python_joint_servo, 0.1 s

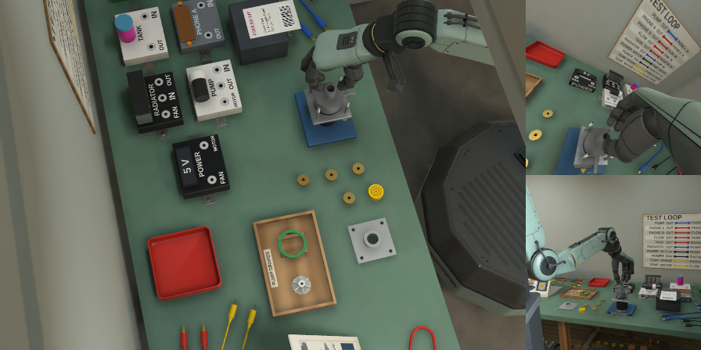R joints 41 9 95 -3 -68 4, 517 -360 165, 0 0 -100, 71 -70 0, 26, tips 20 34 148, 31 79 150, 8 79 150, -14 49 80. Torso joints 825. Base. Camera 1051 163 1591, -20 -29 -94, -83 56 1
arm.servo_j([0.708, 0.162, 1.666, -0.045, -1.185, 0.076])
arm.gripper.move(0.026)
arm.move_thumb(0.020, 0.034, 0.148)
arm.move_index(0.031, 0.079, 0.150)
arm.move_middle(0.008, 0.079, 0.150)
arm.move_ring(-0.014, 0.049, 0.080)
torso.move(0.825)
base.move(0.000, 0.000, 0.000)

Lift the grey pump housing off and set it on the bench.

arm.servo_j([0.709, 0.158, 1.629, -0.046, -1.144, 0.078])
arm.move_thumb(0.020, 0.033, 0.148)
arm.move_ring(-0.014, 0.048, 0.080)
